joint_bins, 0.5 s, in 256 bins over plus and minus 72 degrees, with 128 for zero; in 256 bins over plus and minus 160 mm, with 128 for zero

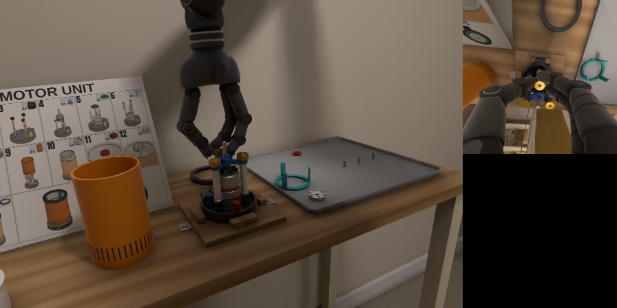R joints 91 27 -114 119 -69 -11 -72, 585 -65 134, 0 -1 -100, -31 -95 1, 10, tips 0 -20 176, 15 3 173, -15 22 178. Torso joints 916. Base. Camera 163 308 307, 68 -66 -32, -71 -70 -7

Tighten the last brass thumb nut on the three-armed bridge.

132 124 121 127 135 130 41 14 128 128 128 128 128 128 128 126 129 133 128 128 128
